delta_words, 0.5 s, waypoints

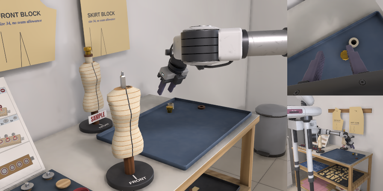R 71 348 1162, -31 83 46, 83 0 56, 44. Base. Camera 1213, -2 30 95, 100 5 0

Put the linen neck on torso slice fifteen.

R right 26 down 39 away 49 cw 5 B500500500
